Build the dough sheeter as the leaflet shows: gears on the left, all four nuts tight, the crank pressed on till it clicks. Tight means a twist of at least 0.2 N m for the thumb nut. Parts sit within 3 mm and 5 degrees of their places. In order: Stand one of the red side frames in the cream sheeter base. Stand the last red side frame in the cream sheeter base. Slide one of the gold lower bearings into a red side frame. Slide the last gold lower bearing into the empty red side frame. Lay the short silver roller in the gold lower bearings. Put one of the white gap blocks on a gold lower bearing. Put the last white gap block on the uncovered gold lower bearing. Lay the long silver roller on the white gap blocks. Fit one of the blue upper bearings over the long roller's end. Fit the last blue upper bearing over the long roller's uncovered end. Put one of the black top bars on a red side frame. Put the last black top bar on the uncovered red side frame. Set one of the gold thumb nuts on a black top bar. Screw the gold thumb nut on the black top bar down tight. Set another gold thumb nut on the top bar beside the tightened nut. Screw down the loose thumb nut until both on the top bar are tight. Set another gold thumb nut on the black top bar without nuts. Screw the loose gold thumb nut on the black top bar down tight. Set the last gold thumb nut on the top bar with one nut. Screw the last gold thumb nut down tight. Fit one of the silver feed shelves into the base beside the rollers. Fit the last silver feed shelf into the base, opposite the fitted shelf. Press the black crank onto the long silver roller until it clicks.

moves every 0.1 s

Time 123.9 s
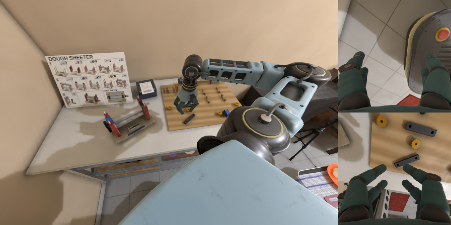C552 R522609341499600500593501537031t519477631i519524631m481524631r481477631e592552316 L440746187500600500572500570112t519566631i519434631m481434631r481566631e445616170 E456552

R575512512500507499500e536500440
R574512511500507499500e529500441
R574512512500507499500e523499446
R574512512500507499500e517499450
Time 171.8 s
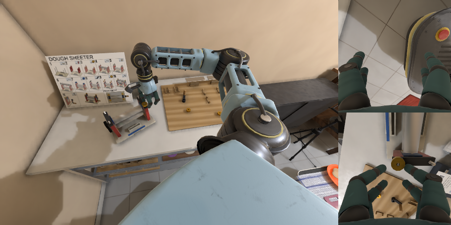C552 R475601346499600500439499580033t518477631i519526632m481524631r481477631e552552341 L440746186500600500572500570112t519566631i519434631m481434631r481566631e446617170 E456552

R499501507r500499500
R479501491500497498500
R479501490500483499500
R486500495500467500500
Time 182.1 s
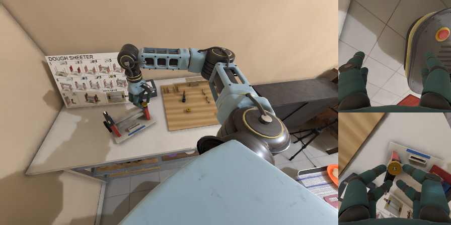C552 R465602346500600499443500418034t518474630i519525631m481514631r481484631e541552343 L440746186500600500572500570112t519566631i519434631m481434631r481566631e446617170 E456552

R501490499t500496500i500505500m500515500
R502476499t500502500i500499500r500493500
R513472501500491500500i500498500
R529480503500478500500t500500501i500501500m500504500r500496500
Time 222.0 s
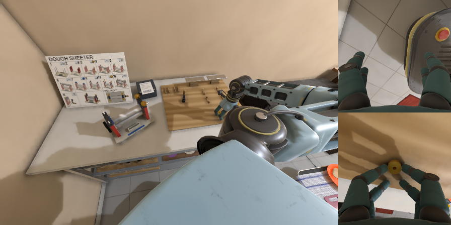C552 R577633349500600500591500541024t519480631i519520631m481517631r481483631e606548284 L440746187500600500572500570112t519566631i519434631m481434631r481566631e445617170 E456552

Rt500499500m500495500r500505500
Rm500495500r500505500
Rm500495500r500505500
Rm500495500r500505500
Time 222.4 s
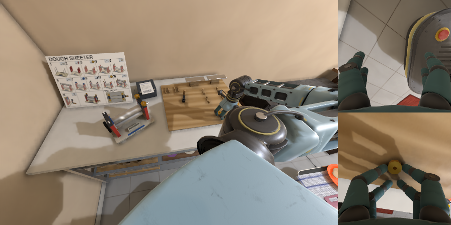C552 R577633349500600500591500541026t519479631i519522631m481512631r481488631e606548284 L440746187500600500572500570112t519566631i519434631m481434631r481566631e445617170 E456552

Rm500495500r500505500
Rm500495500r500505500
Rt500504499i500493499m500494498r500506498
Rt500514495i500479492m500482490r500518490
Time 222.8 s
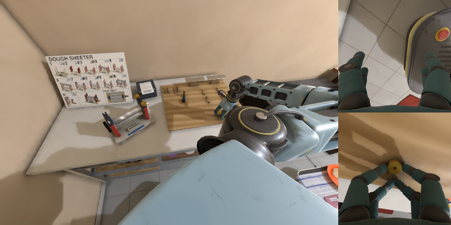C552 R577633349500600500591500541024t519480631i519521631m481507631r481493631e606548284 L440746187500600500572500570112t519566631i519434631m481434631r481566631e445617170 E456552

Rt500522490i500467484m500471480r500529480
Rt500524489i500465481m500468477r500532477
Rt500520491i500469484m500472480r500528481
Rt500513495i500478490m500480487r500520488
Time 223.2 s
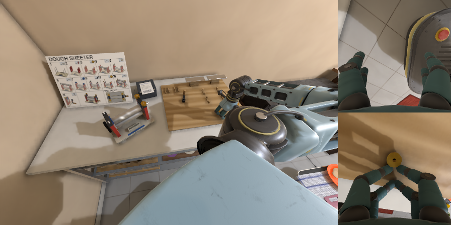C552 R577633349500600500591500541000t519494626i519504626m481505630r481495630e606548284 L440746187500600500572500570112t519566631i519434631m481434631r481566631e445617170 E456552

Rt500501501i500496499m500482491r500518491
R499500499t500504499i500492496m500478488r500521488
Rt500496504i500505505m500499501r500501501
Rt500497504
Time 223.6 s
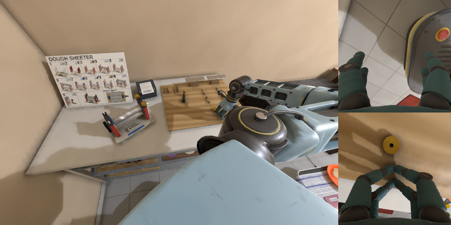C552 R577633349500600500591500541000t519491629i519506628m481506632r481493631e606548284 L440746187500600500572500570112t519566631i519434631m481434631r481566631e445617170 E456552

R500499500t500498503i500503504
Rt500502501i500499501
Rt500504500i500496501
Rt500493500i500509500m500510499r500490499
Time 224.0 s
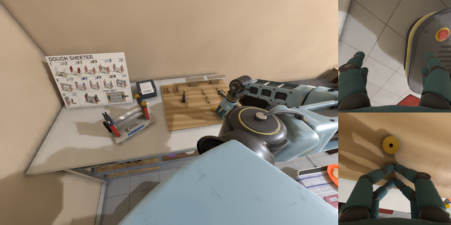C552 R577633349500600500591500541000t519492631i519507631m481507632r481493632e606548284 L440746187500600500572500570112t519566631i519434631m481434631r481566631e445617170 E456552

Rt500482500i500519500m500519499r500481499
Rm500518499
hold
Rt500497500
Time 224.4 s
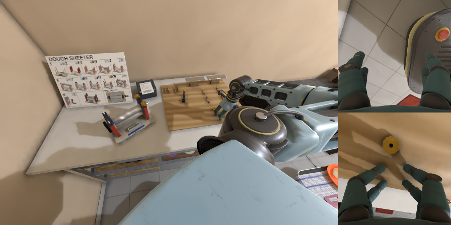C552 R577633349500600500591500541034t519474631i519525631m481525631r481475631e606548284 L440746187500600500572500570112t519566631i519434631m481434631r481566631e445617170 E456552

hold
R499497500500497500500
R500491500500488500500
R500486501500476500500
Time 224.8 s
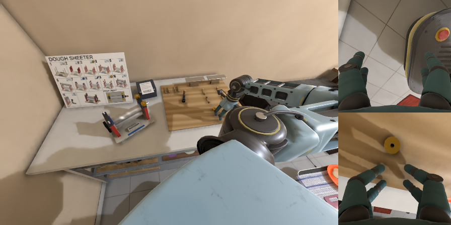C552 R577632349500600500589500546036t519474631i519526631m481526631r481474631e606548284 L440746187500600500572500570112t519566631i519434631m481434631r481566631e445617170 E456552

R501485502500463500500e500497498
R502487503500454500500e500498499
R503489505500449500500e500500500
R504491506500448500500t500498500i500502500m500502500r500498500e499499503
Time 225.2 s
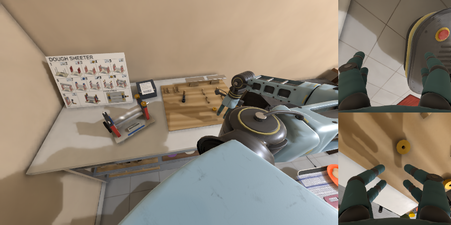C552 R578628350500600500557500582036t519474631i519526631m481526631r481474631e606547284 L440746187500600500572500570112t519566631i519434631m481434631r481566631e445617171 E456552

R505493508500448500500e499499505
R505495508500453500500e499500505
R504496506500467500500
R502498503
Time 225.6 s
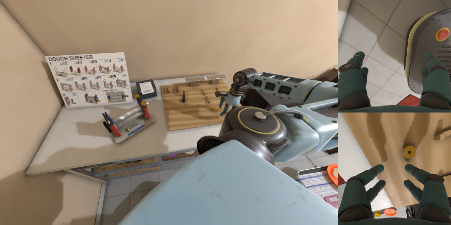C552 R580626352500600500516500599039t519472631i519528631m481528631r481472631e605547285 L440746187500600500572500570112t519566631i519434631m481434631r481566631e445617170 E456552

hold
hold
hold
hold
R494500508
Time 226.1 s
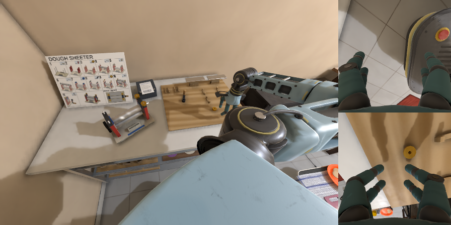C552 R580626353500600500510500599039t519472631i519528631m481528631r481472631e605547285 L440746187500600500572500570112t519566631i519434631m481434631r481566631e445617170 E456552

R488500517
R484500524
R484499524
R488499517
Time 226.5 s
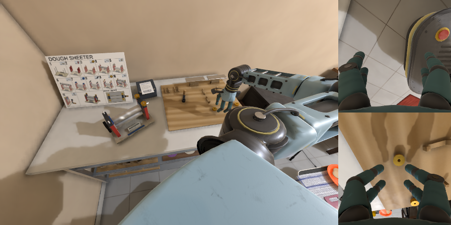C552 R576626359500600499511501599039t519472631i519528631m481528631r481472631e604548292 L440746187500600500572500570112t519566631i519434631m481434631r481566631e445617170 E456552

R493499509
hold
hold
hold
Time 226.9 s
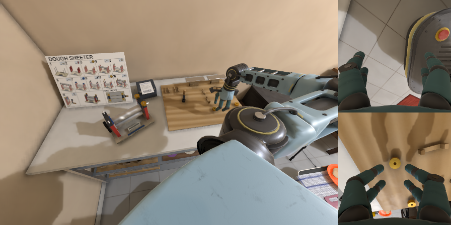C552 R575626361500600500511500599039t519472631i519528631m481528631r481472631e603548294 L440746187500600500572500570112t519566631i519434631m481434631r481566631e445617170 E456552

R499508499501499499500
R499516499
R499520499e498505507
R500518500t500505500i500496500m500496500r500504500
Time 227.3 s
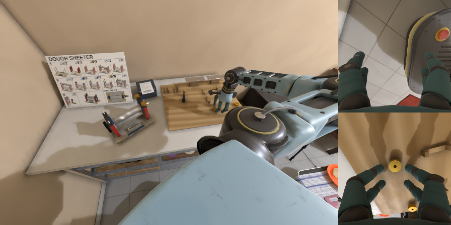C552 R575631361501600500510500600039t519472631i519528631m481528631r481472631e603548295 L440746187500600500572500570112t519566631i519434631m481434631r481566631e445617170 E456552

R500512500t500506499i500491498m500491498r500510498
R500506500500501500500t500504500i500496500m500496500r500504500
Rt500504500i500496500m500496500r500504500
R499500499500500500500t500504501i500497501m500497501r500503501
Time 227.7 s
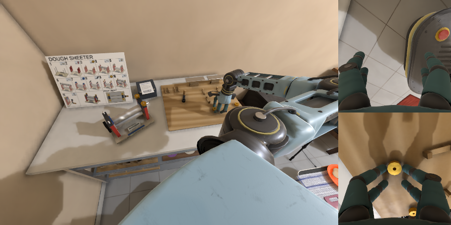C552 R575633361500600500510500599027t519478631i519522631m481522631r481479631e603549296 L440746187500600500572500570112t519566631i519434631m481434631r481566631e445617170 E456552

Rt500504500m500496500r500504500
R499500499500500500500i500496500m500496500r500504500
Rt500499500i500501500m500495500r500505500
R500500499500500500500t500499500
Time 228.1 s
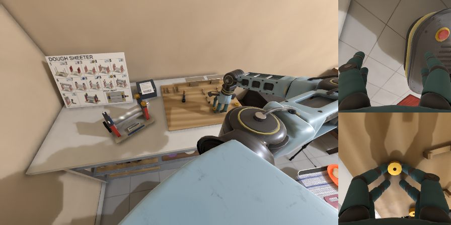C552 R575633361500600500510500599025t519480631i519521631m481517631r481483631e603549296 L440746187500600500572500570112t519566631i519434631m481434631r481566631e445617170 E456552

Rm500496500r500505500
Rm500496500r500505500
R499499499m500496500r500505500
Rm500496500r500505500
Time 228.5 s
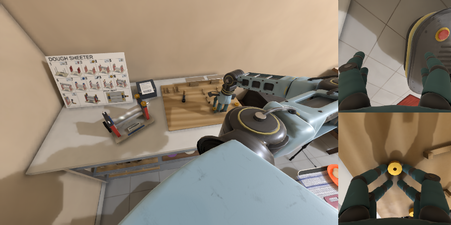C552 R575633361500600500510500600026t519479631i519522631m481512631r481489631e603549296 L440746187500600500572500570112t519566631i519434631m481434631r481566631e445617170 E456552

Rm500496500r500505500
Rm500496500r500505500
Rm500496500r500505500
Rm500496500r500503500
Rt500502499i500497499m500498499r500502499
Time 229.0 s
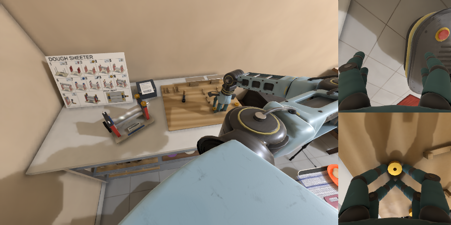C552 R575633361500600500510500600026t519479631i519522631m481508631r481494632e603549296 L440746187500600500572500570112t519566631i519434631m481434631r481566631e445617170 E456552

Rt500512496i500483494m500485492r500515492
Rt500520492i500471487m500473483r500527482
Rt500524489i500465481m500468477r500533476
hold
